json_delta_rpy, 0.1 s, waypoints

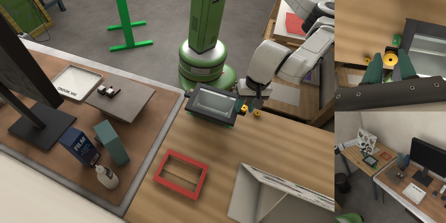R 683 -519 131, 1 0 -100, -62 -79 -1, 34. Base. Camera 872 -969 692, -49 31 -81, 56 83 -3

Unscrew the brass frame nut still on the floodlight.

{"arm": {"position": {"x": 0.3, "y": -0.5, "z": 0.3}, "rotation": {"roll": 0.0, "pitch": 0.0, "yaw": -25.0}, "grip": 0.00}}
